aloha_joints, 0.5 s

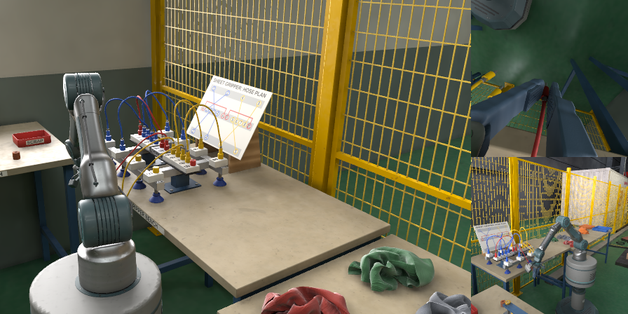R joints -87 41 98 -20 40 91, 118 581 785, 22 3 -97, -20 98 -2, 11. Torso joints 83. Base. Camera -186 -1117 1599, 44 83 -34, 89 -45 4
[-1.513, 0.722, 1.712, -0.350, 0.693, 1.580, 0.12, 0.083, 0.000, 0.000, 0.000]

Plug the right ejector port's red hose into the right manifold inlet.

[-1.354, 0.505, 1.734, -0.041, 1.087, 0.871, 0.00, 0.083, 0.000, 0.000, 0.000]
